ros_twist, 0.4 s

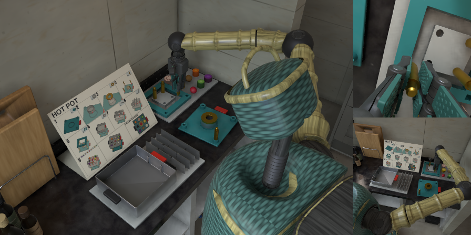R 812 -342 107, 1 -1 -100, 98 21 0, 14. Base. Camera -230 523 1121, 58 -47 -67, -64 -77 -1

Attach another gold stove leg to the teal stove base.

twist: {linear: {x: -0.222, y: -0.082, z: 0.001}, angular: {x: 0.00, y: 0.00, z: 0.00}}
gripper: {position: 0.000}
cmd_vel: {linear: {x: 0.000, y: 0.000}, angular: {z: 0.000}}
